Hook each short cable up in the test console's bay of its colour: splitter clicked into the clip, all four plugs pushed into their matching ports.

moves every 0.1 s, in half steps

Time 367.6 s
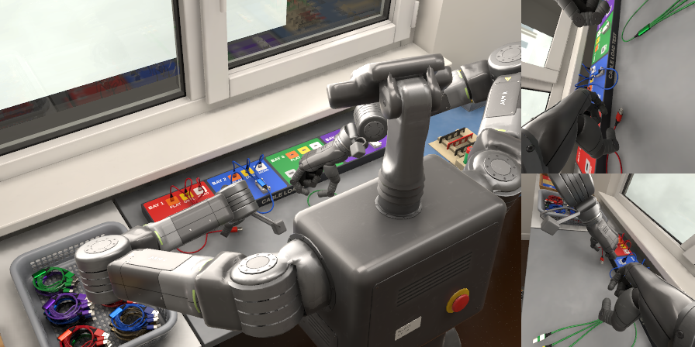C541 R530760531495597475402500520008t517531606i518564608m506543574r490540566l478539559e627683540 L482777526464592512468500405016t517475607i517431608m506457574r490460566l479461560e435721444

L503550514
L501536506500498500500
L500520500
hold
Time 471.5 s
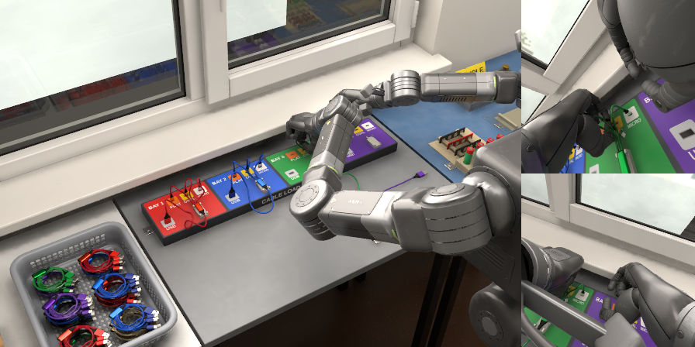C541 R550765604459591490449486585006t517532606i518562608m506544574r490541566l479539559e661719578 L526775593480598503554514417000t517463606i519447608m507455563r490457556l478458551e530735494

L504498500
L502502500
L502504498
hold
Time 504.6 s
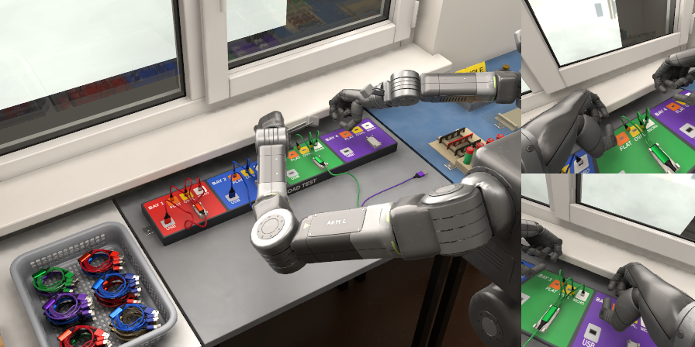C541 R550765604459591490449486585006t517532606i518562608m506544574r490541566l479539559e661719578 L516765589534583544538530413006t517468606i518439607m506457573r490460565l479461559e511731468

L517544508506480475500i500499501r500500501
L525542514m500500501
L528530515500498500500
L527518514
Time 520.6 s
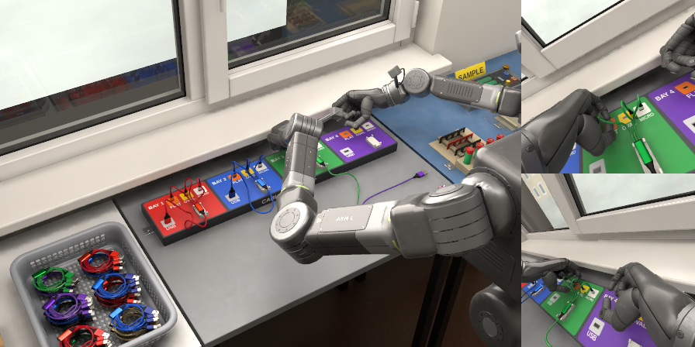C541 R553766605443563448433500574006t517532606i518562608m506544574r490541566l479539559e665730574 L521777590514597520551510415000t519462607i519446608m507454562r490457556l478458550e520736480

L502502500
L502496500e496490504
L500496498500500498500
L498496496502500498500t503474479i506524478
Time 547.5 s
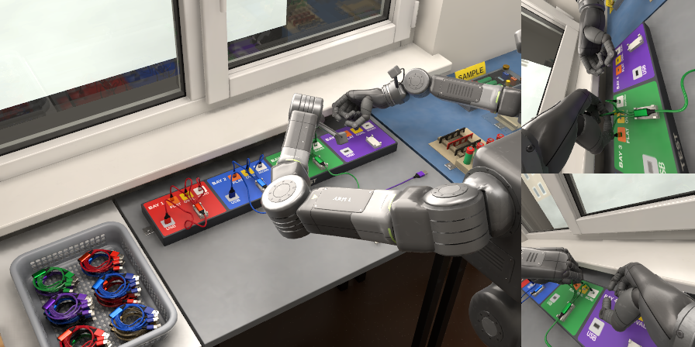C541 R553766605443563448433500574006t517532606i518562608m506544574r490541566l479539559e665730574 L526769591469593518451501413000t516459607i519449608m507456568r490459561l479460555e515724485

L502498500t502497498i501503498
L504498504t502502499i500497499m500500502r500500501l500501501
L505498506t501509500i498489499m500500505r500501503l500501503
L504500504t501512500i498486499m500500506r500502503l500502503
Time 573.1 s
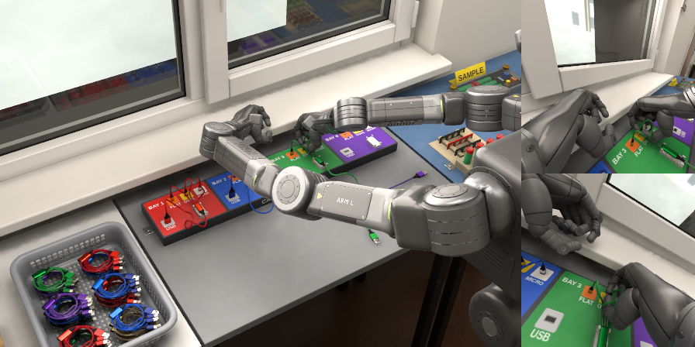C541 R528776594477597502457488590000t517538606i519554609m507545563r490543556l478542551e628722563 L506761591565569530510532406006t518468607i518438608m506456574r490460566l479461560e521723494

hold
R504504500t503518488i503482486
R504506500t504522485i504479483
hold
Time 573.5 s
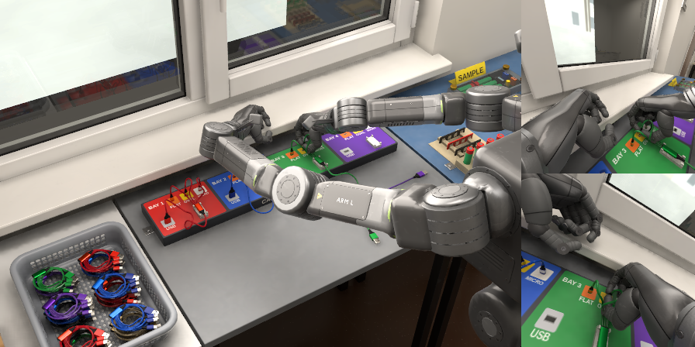C541 R528776594477597502457488590000t517538606i519554609m507545563r490543555l478542551e628722563 L506761592565569530510532406006t518468607i518438608m506456574r490460566l479461560e521723494

R506508499i505478483m500500499
R506510499
hold
R506512499e498498500
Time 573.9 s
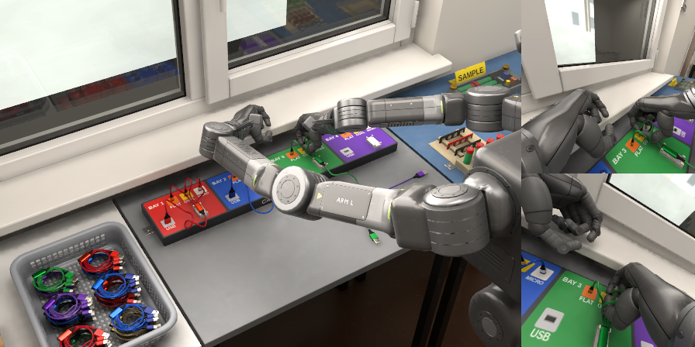C541 R528776594477597502457488590000t516538606i519554609m507545562r490543555l478542551e628722563 L506761591565569531510532406006t518468607i518438608m506456574r490460566l479461560e521723494

R506514501e498500500
R508514501
R508516499
L502498500
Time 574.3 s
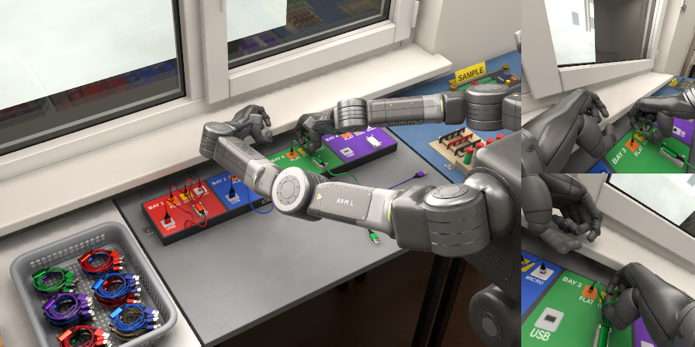C541 R528777594477597502457488590000t516538606i519554609m507545562r490543555l478542551e628721563 L506761591565569531510532406006t518468607i518438608m506456574r490460566l479461560e521723494

hold
hold
R506516499t505525481i506476479
R506518499t506528479i507474477
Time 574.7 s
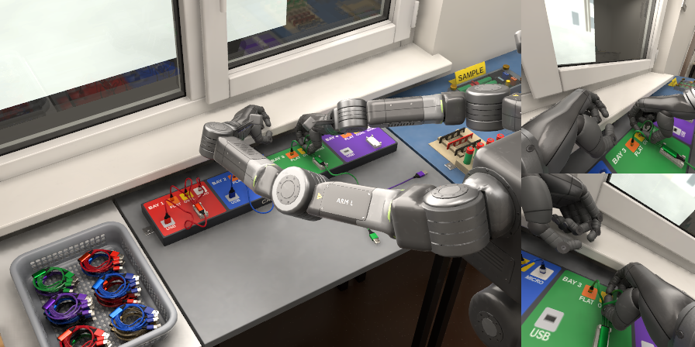C541 R528777594477597502457488590000t516538606i519554609m507545562r490543555l478542551e628721563 L506761591565569531510532406006t518468607i518438608m506456574r490460566l479461560e521723494

R508520499t506528478i507473476
R508522501
R508524501
R508524499
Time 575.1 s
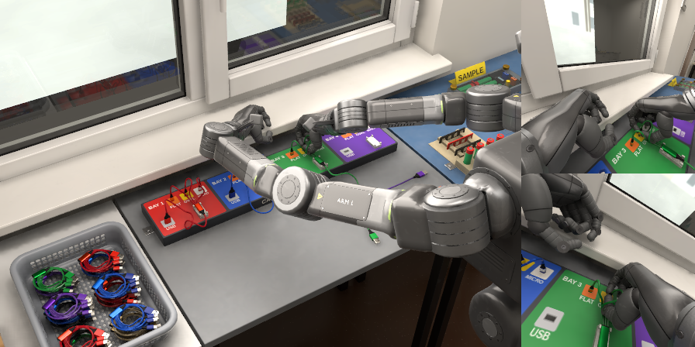C541 R528777594476597502457487590000t517538606i519554609m507545562r490543555l478542551e628722563 L506761591565569531510532406006t518468607i518438608m506456574r490460566l479461560e521723494

R508526499
hold
R508526501498500498500
hold
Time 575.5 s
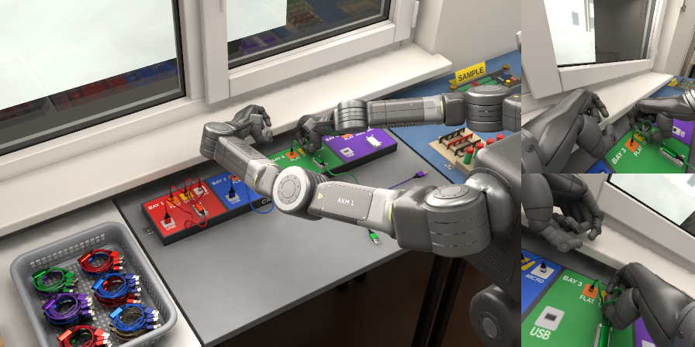C541 R528777594477597503457487589000t517539605i519555609m507545562r490543555l478542551e628722563 L506761591565569531510532406006t518468607i518438608m506456574r490460566l479461560e521723494

hold
R508524501
hold
Rt506528477i508470473
R510526501t506529476i508470472
R510528501
R510530501
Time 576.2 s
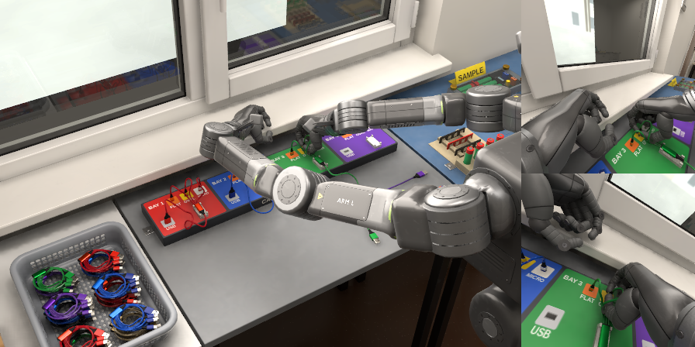C541 R528778594477597502457488589000t517540605i519556609m507545562r490543555l478542551e628722563 L506761591565569531510532406006t518468607i518438608m506456574r490460566l479461560e521723494

hold
R510532503
hold
R510532503
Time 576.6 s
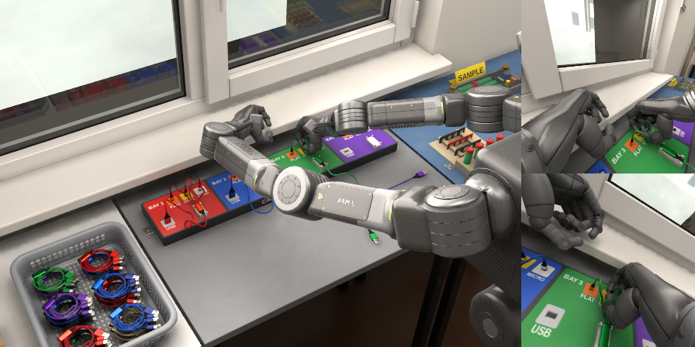C541 R528778593477597502457487589000t517541604i519557608m507545562r490543555l478542551e628722563 L507760591565569531510532406006t518468607i518438608m506456574r490460566l479461560e521723494

hold
hold
R506522501t505524481i507470475m500500501r500500502
R504512500t503513492i504481488m500499505r500499504l501498504
R502504498t501498501i500497497m500499506r500497509l501497505
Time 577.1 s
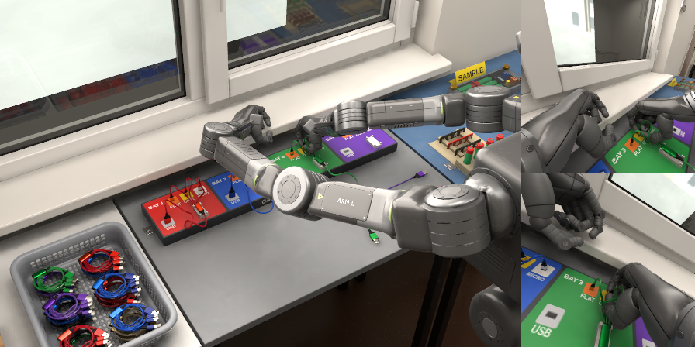C541 R528778594478597502457488589000t517541604i519557609m507545564r490543556l478542552e628722563 L506761591565569531510532406006t518468607i518438608m506456574r490460566l479461560e521723494

R500498496t500492503i499504499m500498508r500498506l501498507
R500488496503500492500t501491503i499506499m500498505r500499505l500499505
R500478498508500481500t501491502i499506500m500499504r500500505l500500504
R500472502510500477500t501493501i500502500m500500502r500500505l500500502
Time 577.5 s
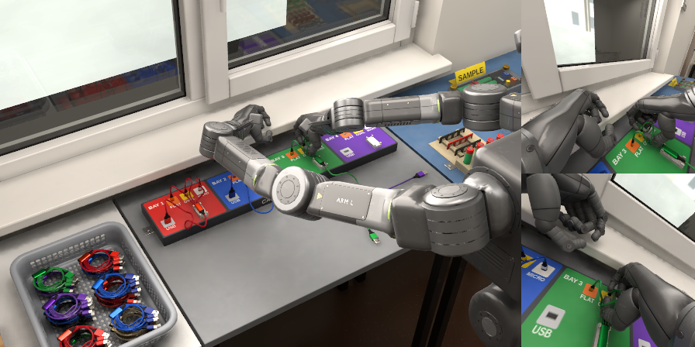C541 R528776594485599505457489589004t517533607i518562608m507542571r490540563l478539559e625720562 L506761592565569530510532406006t518468607i518438608m506456574r490460566l479461560e521723494

R500470502510500477500m500501502
R502478502507500485500i500499500r500500502
Rt501501499m500501502
Rt501502499
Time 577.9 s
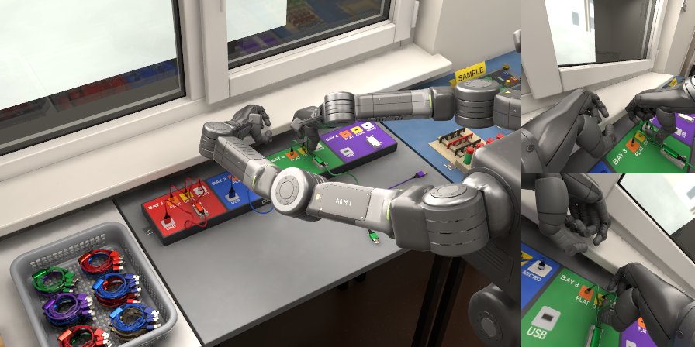C541 R528772594496599509455490589009t517529607i518562608m507543573r490540566l479539560e620716559 L506761592565569531510532406006t518468607i518438608m506456574r490460566l479461560e521723493

Rt501503499
hold
Rt500505499i501495500
Rt500505500
R502500500i501495500
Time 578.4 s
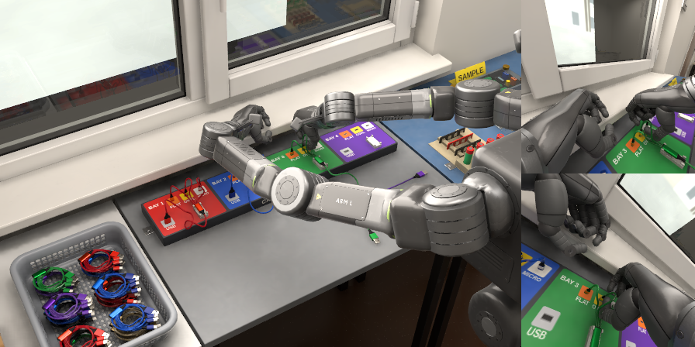C541 R528772594495599509455490589004t518533606i518559608m507543574r490540566l479539560e620716559 L506761592565569530510532406006t518468607i518438608m506456574r490460566l479461560e521723493

Ri500495500
R504502500t500502500i500495500
R504502500t500502500i500495500
R504504500t500503499i501495499
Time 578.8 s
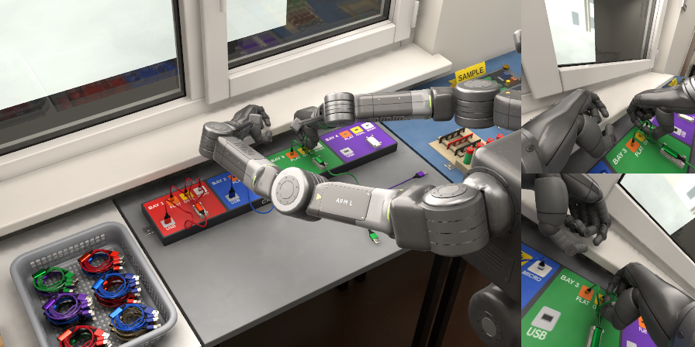C541 R528773594495599509455490589000t518536607i519553608m507543574r490540566l479539560e620716559 L506761592565569530510532406006t518468607i518438608m506456574r490460566l479461560e521723493

R504506498t500504499i501495499
R506512497t500504500
R506518497t500502499i500498499
R508524499t500508496i501493496m500500497r500500497l500500498
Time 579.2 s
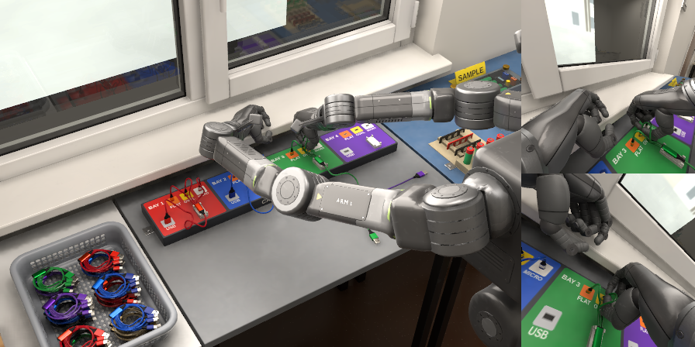C541 R528773594495599510455489589000t518537607i520551607m507543574r490540566l479539560e620717559 L506761591565569531510532406006t518468607i518438608m506456574r490460566l479461560e521723494

R508530499t501514492i502488493
R510532499t502516491i503487493m500500497r500500497l501500497
R514534501m500500497r500500497
R514536503m500500497r500500497l501501498
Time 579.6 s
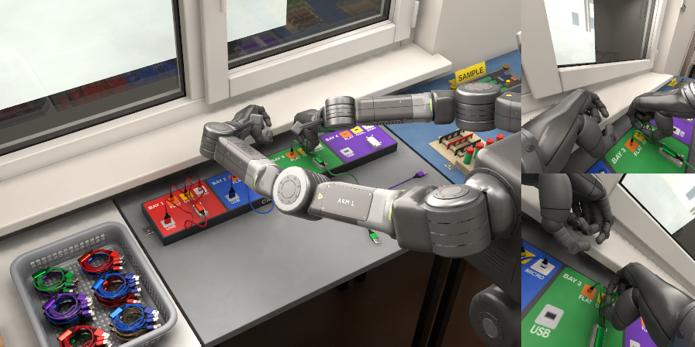C541 R528774593494599510455488589000t518537605i520550605m507544571r490540563l479539557e620717558 L507760591565569531510532406006t518468607i518438608m506456574r490460566l479461560e521723494

R512536503m500500497r500500497l501501498
Rm500500497r500500497l500500498
Rm500500497l500500498
Rm500500497r500501497l500500498
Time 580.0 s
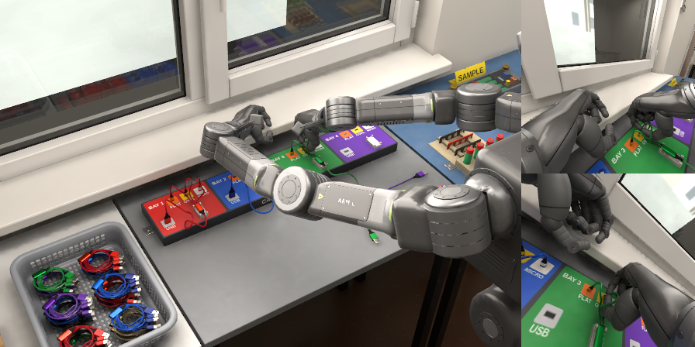C541 R528774594494599510455488589000t518537605i520550604m507544567r490540559l479540554e621718559 L507760591565569531510532406006t518468607i518438608m506456574r490460566l479461560e521723494

hold
R508534501m500500497l500501498
hold
Rm500501498r499501499
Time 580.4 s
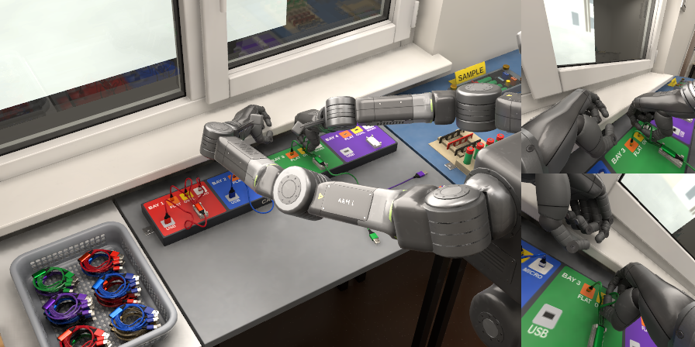C541 R528774594494599510455488589000t518537605i520550604m507544564r490541557l479541552e620718558 L507760591565569531510532406006t518468607i518438608m506456574r490460566l479461560e521723494

R508530499
R506522501
R504514504r500501499l500501499
R502512504e494496497
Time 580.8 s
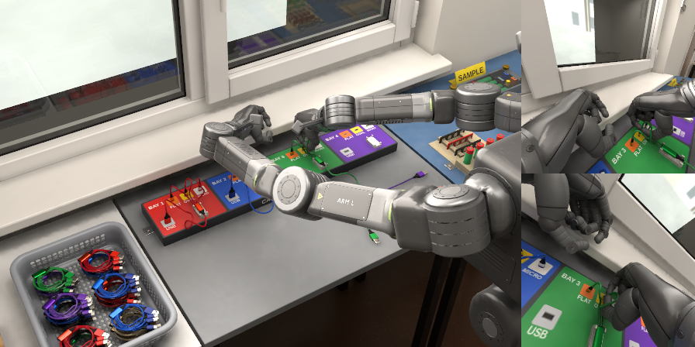C541 R528774594495599509455489589000t518537605i520550605m507545563r490542556l478542551e620717558 L506761591565569531510532406006t518468607i518438608m506456574r490460566l479461560e521723494

R502512504
R506518503r500501500
R508526503
R508530501
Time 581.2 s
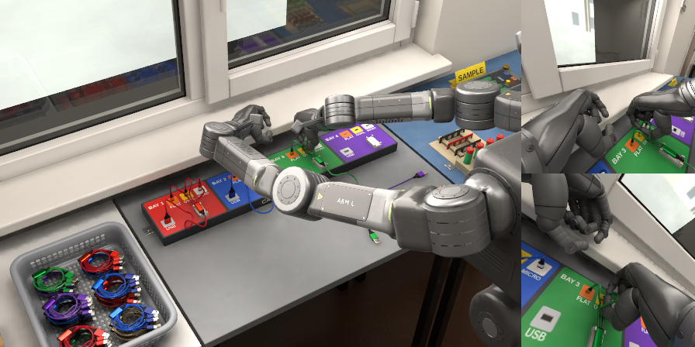C541 R528774595494599510455489589000t518537605i520550605m507545563r490543556l478542551e620716559 L506760591565569531510532406006t518468607i518438608m506456574r490460566l479461560e521723494

R506534499
R508536499
R510538499
hold
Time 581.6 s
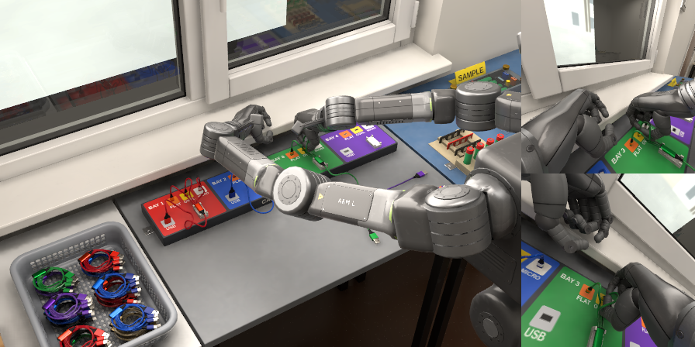C541 R528775595494599510455488589000t518537605i520550604m507545563r490543556l478542551e620717558 L507760591565569531510532406006t518468607i518438608m506456574r490460566l479461560e521723494

hold
R508536497
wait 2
R506524499t501514494i502490496m499500501l500499501
R504512500t500506498i500499500m499499505r500499504l501498502 L500498498
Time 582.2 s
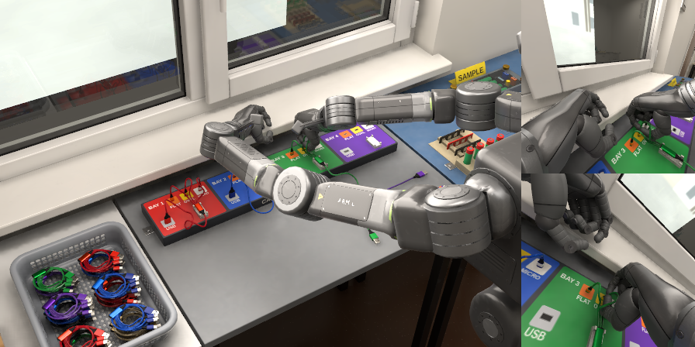C541 R528775595494599510455489589000t518537605i520550604m507545563r490543556l478542551e620717559 L507760591565569531510532406006t518468607i518438608m506456574r490460566l479461560e521723494

R504502502t499496501i498511503m499499510r500496506l501499505 L498492482499506508500
R504494502t500492502i498515503m500500507r500498505l501498505 L496482458500514518500
R508488501t500491503i498515503m500500503 L495470428499524530500
R514480501t500494501i499507501m500500502r500500502l500500502 L499462404500530540500e449502408
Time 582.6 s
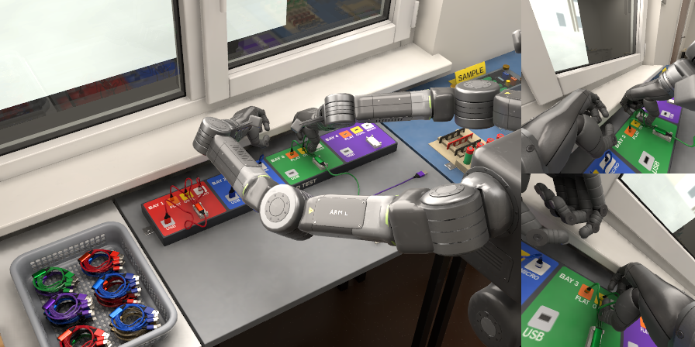C541 R529774595495599509455490589010t518529607i518564607m506544571r490540562l479539556e621717559 L504757581556579523494531405006t518468607i518438608m506456574r490460566l479461560e515726484

R516468504t500499500m500500502r500500502l500500502 L510464395502534546500e450496398
R513456505m500500503r500500502 L522472395504536546500
R508448501r500500502l500499502 L539486398508536545500
R507444493498496500500i500499500r500500502 L555494400514536545500
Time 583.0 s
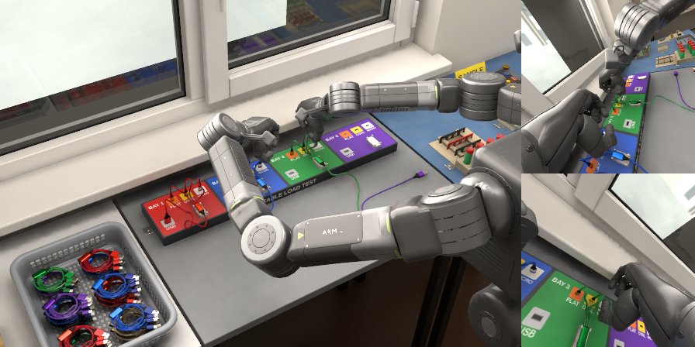C541 R531765596495599509455490589011t518529607i518566608m506543574r490540565l478539559e624713563 L508753559531594516461528412006t518468607i518438608m506456574r490460566l479461560e506726462

R523456464492478501500t500500499e542484536 L571504403518536543500
R542474434482460504500e573500551 L580510408522536540500
R556494414476448504500e589516550 L586512410524536540500
R559508404474442504500e586524538 L588516411524536540500
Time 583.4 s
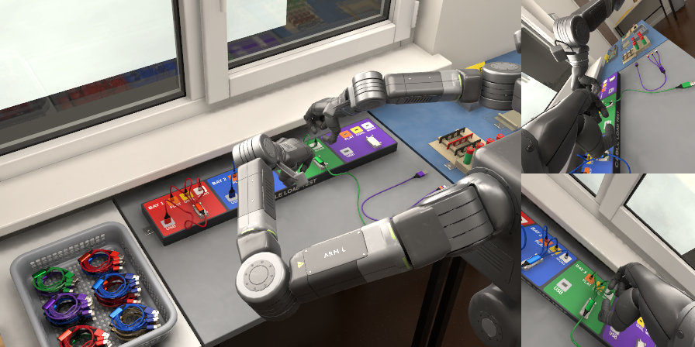C541 R539761581492600496432498573010t518529606i518565608m506543574r490540566l478539559e636713572 L523756540508596526433524430006t518468607i518438608m506456574r490460566l479461560e504726439

R559516398474440504500e579526527 L590522413526534540500
R557516398472438505500e570526520 L591528419530534537500
R557516398472438505500e561526512 L596534427533536533500
R557518398472440505500e551526507 L599540437535536529500
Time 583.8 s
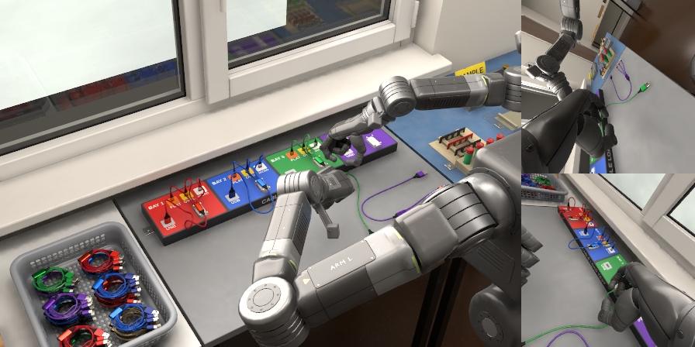C541 R550764560496597475407505537010t518529606i518565608m506543574r490540566l478539559e651718576 L541762524492588547413517453006t518468607i518438608m506456574r490460566l479461560e506720420

R555516398472440505500 L599546443539536527500
R555518398472438505500 L600550448538536525500
R555516398472440505500 L595550463534530521500
R555520398472440505500 L588552478528524515500
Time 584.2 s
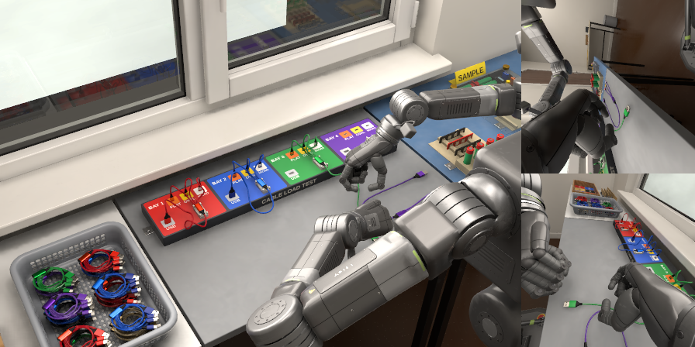C541 R561767538507591458400505495010t518529606i518565608m506543574r490540566l478539559e658724576 L561772516492571570403511478006t518468607i518438608m506456574r490460566l479461560e509720411

R551528403474442504500 L566546496517514508500
R544538414476448504500 L541532510
R529546445484468503500 L521518510
R514548479494486501500
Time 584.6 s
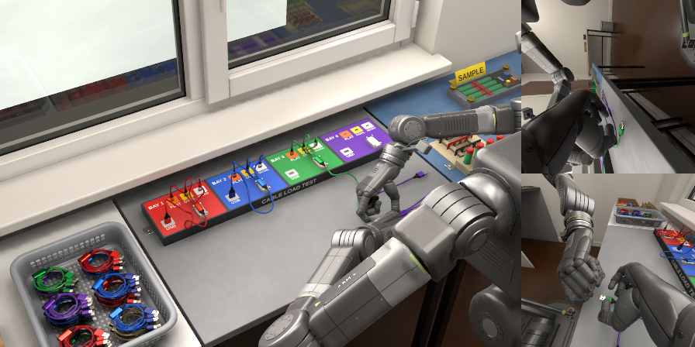C541 R569775523518585451406500465010t518529606i518565608m506543574r490540566l478539559e658733571 L569778517494567574402509483006t518468607i518438608m506456574r490460566l479461560e514731411

R504530496
R502512500
hold
hold
L502498502
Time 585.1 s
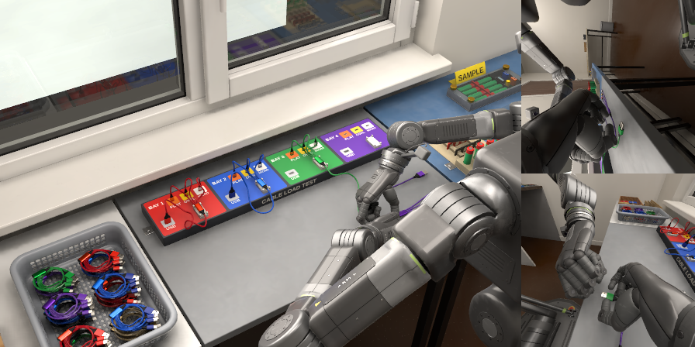C541 R569778523519585451407500464010t518529606i518565608m506543574r490540566l478539559e658735570 L569778517494567574402509483006t518468607i518438608m506456574r490460566l479461560e515731411

hold
hold
R500498502 L498500502
L498500504
R500498502
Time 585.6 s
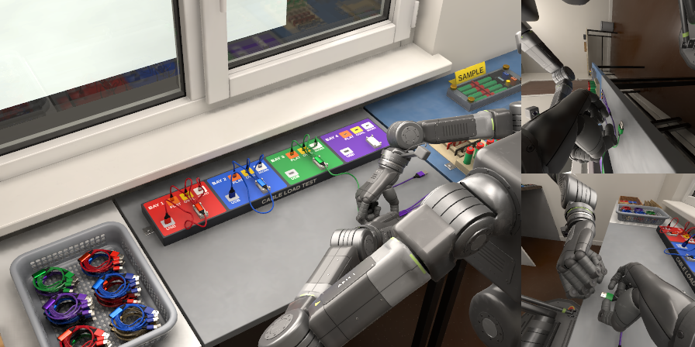C541 R569778523519585451407500464010t518529606i518565608m506543574r490540566l478539559e658735570 L568778517494568573402509483006t518468607i518438608m506456574r490460566l479461560e514731412

hold
hold
R494512499500504500500t500498500i500502500 L504514518t500498500i500502500
R488524497500508500500t499496500i499504500e493506493 L505530534t500495500i501505500
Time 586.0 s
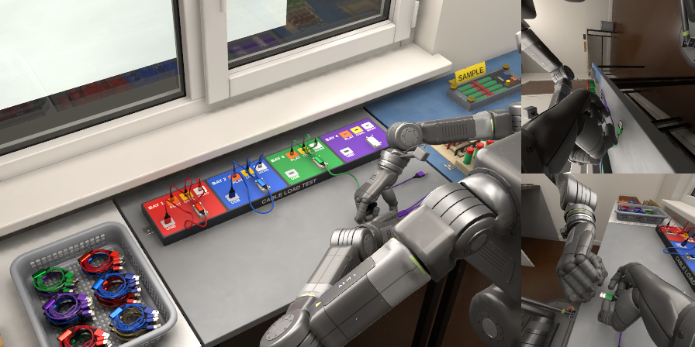C541 R568780523518585450406501466012t518528606i518566608m506544574r490540566l478539559e658735569 L569780520494567574402509483005t518467607i518439608m506456574r490460566l479461560e515733413

R486536495498508500500e493512491 L505534528i501505500
R490538497500506502500 L503526510i501506500
R496532498500504500500 L500516500i500506500
R500518500 Li500506499
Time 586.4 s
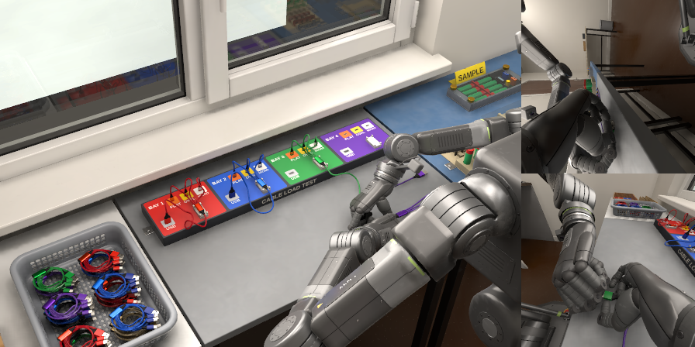C541 R566787523517585449405500470016t517525606i517569608m506544574r490540566l478539559e657738567 L569784522494567574402509483000t516462605i519446609m506456574r490460566l479461560e517737416

R502508500 Lt501500501
Lt502499501
Rr500500501 Lt502497501
R502504500500500500500t500500501
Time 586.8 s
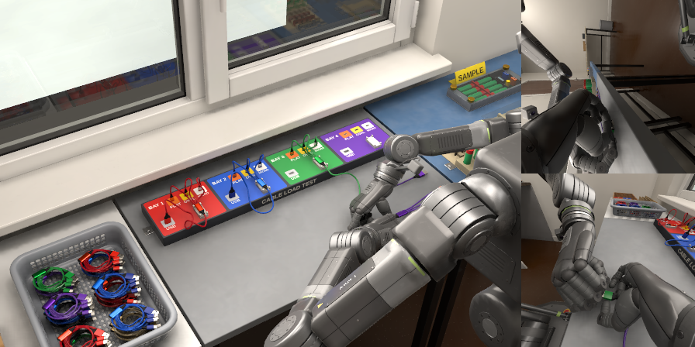C541 R566787523516585450405500470016t517525606i517568607m506544574r490540566l478539559e656738567 L569784522494567574402509483000t516460606i519448608m506456574r490460566l479461560e517737416

Lt502497501
Rm500500501 Lt502500500i500502499
Lt502496498i501507496m500500498r500500498l500500498
Lt503491494i502512492m500500497r500500497l501500497
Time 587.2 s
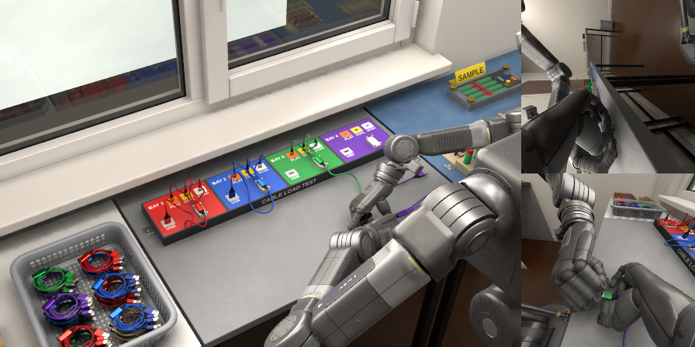C541 R566787523516585450405500470016t517525606i517568607m506543574r490540566l478539559e656738567 L569784522494567574402509483000t516459605i519449608m506456573r490460565l478461559e517737416

Lt504487492i503515490m500500497
Lt504488493i503512492m500500497r500500497l501499497
Lt504487492i503513491m500500497r500500497
Rt500505500i501495500 Lt503489494i502511493m500500497l501500498
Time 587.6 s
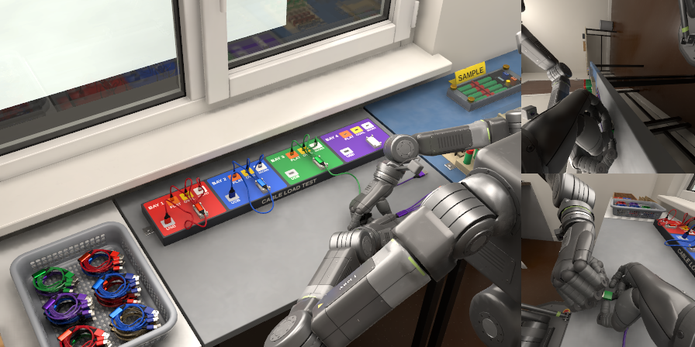C541 R566787523516585450405500470016t517525606i517568607m506543575r490540566l478539559e656738567 L569785522494567574402509483000t515459605i519450607m506456569r490460561l479460555e517737416

L502502500i503512492m500500497r500500497l500500498
R504504500 Lt504488493m500500497l500500498
Ri500495500 Lt504487492i503513491m500500497r500500497l500500498
Lm500500497r500499498l500499498
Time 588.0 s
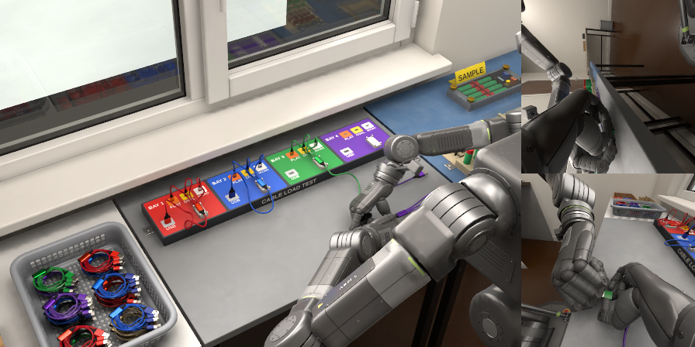C541 R566787523516585450405500470008t518530606i518562607m506543575r490540566l478539559e656739567 L569784522494567574402509483000t515459605i519450607m506456566r491460559l479460553e517737416

Rt499502500i500496500 Lt504486491i503514490
Rt499503500i500496500 Lt504487492i503513491m500499498r499499499
Rt499503500i500496500 Lt503490495i502510494r499499499l500499499
Rt499498500i500498500 Lt503493497i501507496m500500501l500499500
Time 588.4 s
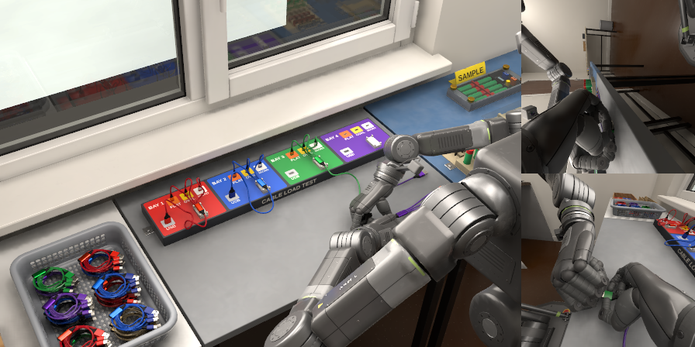C541 R566787523516585450405500470005t518531606i518559608m506543575r490540566l478539559e657739567 L569784522494567574402509483000t515459605i519450607m506455563r490459557l479459552e517737416

Rt501510496i502491496m500500498r500500499 Lt503496498i501505497m500500502r500499501l500500501
Rt502521489i504482488m500500497r500500497l501501498 Lt503497499i500504498m500501504r500500503l501501503
Rt504529482i506475480m500500497
Rm500500497r500500497l501501497 Lm500501503r500501503l501501502
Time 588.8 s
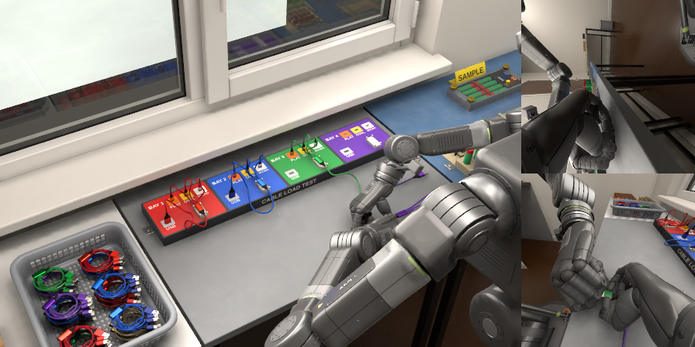C541 R566787523516585450405500470004t518533606i519559608m506543572r490540564l479540557e657739567 L569784522494567574402509483000t516459605i519450608m506456567r490458560l479460554e517737416

Rt503529480i506474479m500500497r500500497 Lt503495498i501505497m500500502
Rm500500497r500500497l500500498 Ll500500501
Rm500500497r500500497l500500498 Lt503494497i501506496
Lt503493497m500500499r500500499
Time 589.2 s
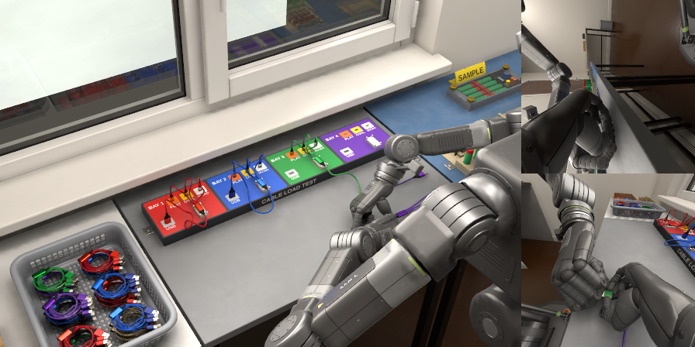C541 R566787523516585450405500470003t518534607i518560608m506544568r490540560l479540555e657738567 L569784522494567574402509483000t516459605i520450608m506456569r490459561l479460555e517737416

Ri506473478m500500497r500501497l500501498 L502502498i501507496l500500499
L505486486t503492496i501507495r500499499
Rm500500497r500501497l500501498 L505470471t503496498i501504497m500500497r500499497l501499498
L483452463498500496500t502499500i500501499l501499498
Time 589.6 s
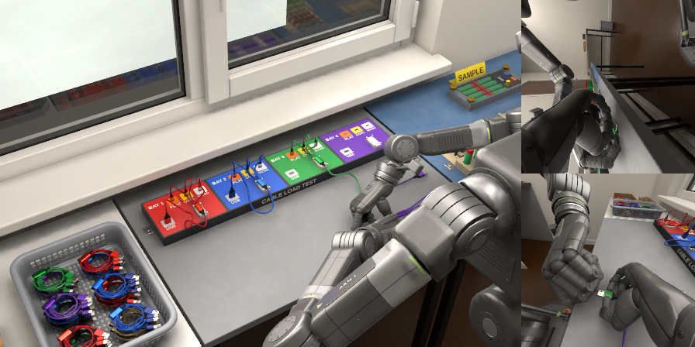C541 R566787523516585449405500470003t518534607i519560608m506544565r490541557l478541552e657739567 L569781518494568573402510483000t516459605i521450607m506456566r490458559l479459554e516735413

L454446464495498492500m500499499r500500499
R500498500m500501498r499501499l500501499 L433446472495496490500t501500500m500500501r500500501l500500501
R496486504502500502500 L428454483495496488500m500500502e479416474
R493472507506500501500 L427456493497496486500e497446472
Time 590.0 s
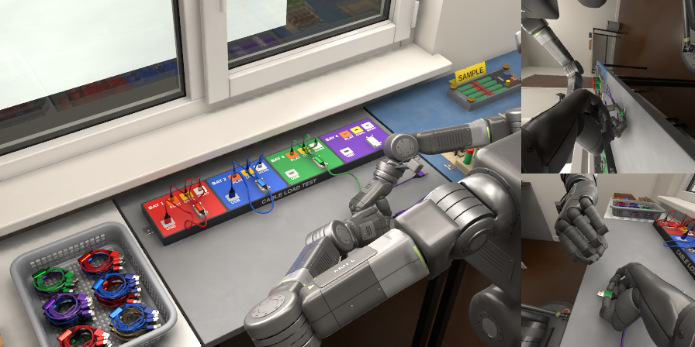C541 R565786523516585450405500470003t518534607i519560609m506544563r490542556l478542551e656738567 L557772513496570571403515480000t517460606i520449608m506456567r490458559l478459554e508715408

R487452515511498505500t503525482i506475481m500501499r500501499l500500499 L422454505495496484500t501499499i500501499m500500501r500500501l500501501e500466480
R476436526521498510500t502521486i504478485m500501498r500501498l500501498 L410446526495496484500m500500501
R461428538534498517500t502517489i504482488 L400442546494496482500
R448436549546496522500t501513492i503485491r500501499 L397442556494494482500
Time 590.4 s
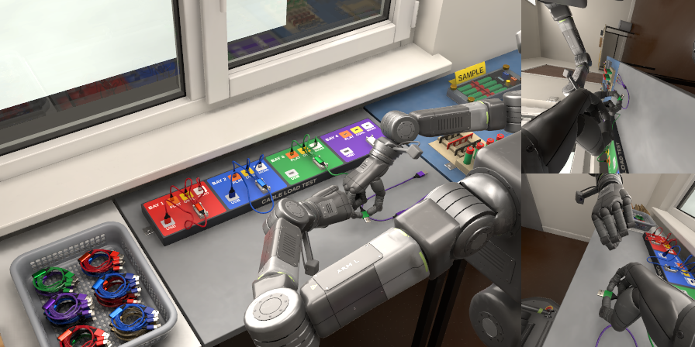C541 R558773530509594467405498468004t519534607i518559609m506546561r490543555l478543550e653730571 L536760519504573568406526477000t517460605i520449608m506456568r490458560l478460555e508712408

R443450554553494525500m500500501l500499500 L402448565494494482500
R439460558557494529500 L405454577494494480500e489560577
R439468560559494531500t500515491i503484490r500500501l501499501 L416466588494494480500e487558600
R438474562559494531500m500500501 L425476599494494482500e491552615
